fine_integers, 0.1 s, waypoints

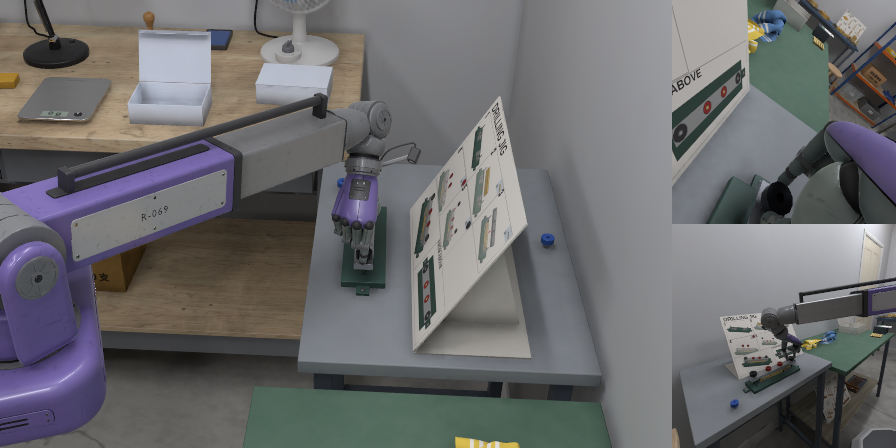R 613 244 907, 0 -1 -100, -45 -89 0, 9, tips 14 27 122, 15 68 122, 7 33 70, -8 29 65, -17 31 57. Base. Camera 189 -968 1844, 24 79 -57, 96 -29 1
61305,24375,90690,30502,-7299,92,850,1402,2701,12184,1513,6832,12244,695,3271,6990,-847,2871,6498,-1716,3131,5683,0,0,0

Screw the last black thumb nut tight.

61292,24390,90581,30913,-5566,-21,1043,1401,2452,12181,1512,7084,12245,690,3299,6934,-902,2882,6444,-1644,3133,5742,29,1,2
